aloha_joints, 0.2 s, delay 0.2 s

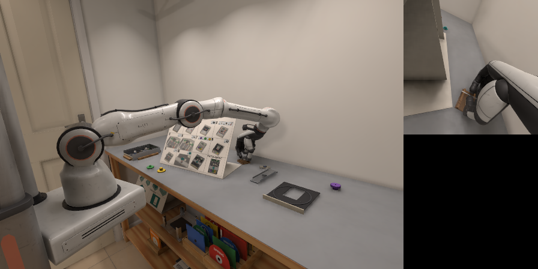R joints 30 75 29 11 97 -118, 756 -235 10, -10 12 -99, 61 79 4, 4, tips 24 48 155, 25 85 157, 9 62 105, -14 57 94, -30 55 85. Torso joints 485. Base. Camera -239 -644 419, 81 54 -23, 54 -84 -7
[0.531, 1.315, 0.514, 0.195, 1.693, -2.061, 0.03, 0.024, 0.048, 0.155, 0.025, 0.085, 0.157, 0.009, 0.062, 0.105, -0.014, 0.057, 0.094, -0.030, 0.055, 0.085, 0.485, 0.000, 0.000, 0.000]

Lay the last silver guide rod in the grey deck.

[0.531, 1.313, 0.515, 0.195, 1.692, -2.061, 0.00, 0.025, 0.055, 0.155, 0.026, 0.079, 0.157, 0.009, 0.062, 0.106, -0.014, 0.057, 0.094, -0.030, 0.055, 0.085, 0.485, 0.000, 0.000, 0.000]
